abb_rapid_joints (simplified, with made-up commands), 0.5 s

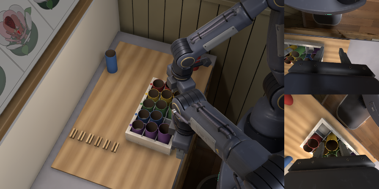R joints -18 20 1 114 -24 55 -12, 383 -135 118, 0 0 -100, -72 69 0, 49. L joints -36 8 -1 117 -18 67 44, 308 90 190, 0 0 -100, 0 100 0, 50. Torso joints 500. Base. Camera 235 605 1183, 21 -54 -82, -94 -34 -1
T_ROB_R: MoveAbsJ [-17.9,20.0,0.8,114.3,-24.0,54.8,-12.0], v10, fine, tool0;
T_ROB_R: g_MoveTo 49.3;
T_ROB_L: MoveAbsJ [-36.3,8.3,-1.0,117.5,-17.7,67.2,44.1], v10, fine, tool0;
T_ROB_L: g_MoveTo 50.0;
Set_torso [500.1];
Set_base [0.0,0.0,0.0];

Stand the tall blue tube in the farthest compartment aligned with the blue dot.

T_ROB_R: MoveAbsJ [-14.3,21.0,0.3,105.4,-21.7,58.1,-17.4], v150, fine, tool0;
T_ROB_R: g_MoveTo 53.3;
T_ROB_L: MoveAbsJ [-39.2,2.4,1.6,124.0,-16.5,68.0,49.1], v100, fine, tool0;
Set_base [0.1,0.0,0.0];
